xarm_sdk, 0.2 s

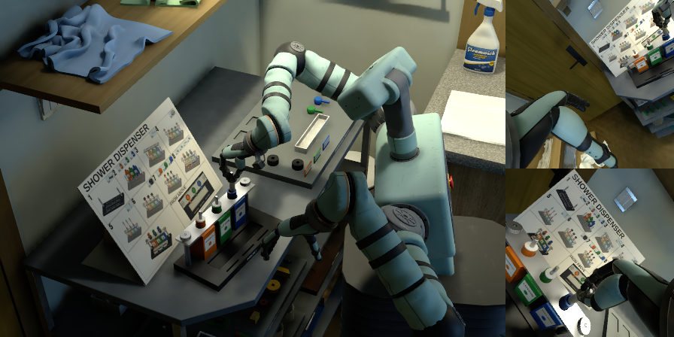R 496 -15 177, 7 -5 -100, 95 -29 8, 2, tips 13 33 104, 19 47 104, 5 47 105. L 302 384 315, 0 0 -100, -100 0 0, 81, tips 13 10 103, 18 -89 104, 3 -90 105. Base. Camera 203 1411 1329, 13 -78 -61, -99 -15 -2
right.set_servo_cartesian([495.6, -14.9, 177.1, 175.2, 1.3, 73.3])
right.set_gripper_position(18)
right.move_thumb(13.4, 32.7, 103.7)
right.move_index(19.1, 47.0, 104.2)
right.move_middle(5.1, 47.2, 104.9)
left.set_servo_cartesian([301.6, 383.7, 314.7, 179.9, -0.1, -90.0])
left.set_gripper_position(850)
left.move_thumb(12.7, 10.3, 103.3)
left.move_index(17.8, -89.0, 104.3)
left.move_middle(3.4, -89.5, 105.2)
base.move(0.0, 0.0, 0.0)

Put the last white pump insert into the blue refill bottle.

right.set_servo_cartesian([495.7, -14.9, 163.5, 175.2, 1.3, 73.3])
right.set_gripper_position(0)
right.move_thumb(13.1, 34.8, 103.1)
right.move_index(19.0, 46.8, 104.1)
right.move_middle(5.0, 45.0, 103.9)
left.set_servo_cartesian([301.5, 383.5, 314.8, 179.9, 0.0, -89.9])
